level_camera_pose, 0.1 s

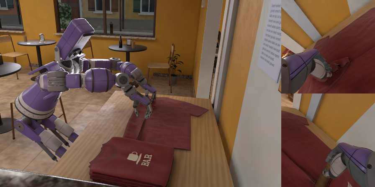R 21 540 1075, 0 100 0, 100 0 -1, 26, tips 15 27 124, 21 68 126, 4 68 125, -12 68 122. L 88 656 1529, 2 100 0, -98 2 18, 0, tips 14 -41 125, 22 -52 126, 5 -52 126, -12 -47 122. Base. Camera 698, 1 36 93, 100 -3 0
R505635519500600500600500499026t500500500i500500500m500500500r500500500 L522664632502600500402502518000t500500500i500500500m500500500r500500500 B500500500

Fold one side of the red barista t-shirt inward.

Rm500501500 L523663632t505464482i497523489m500512493
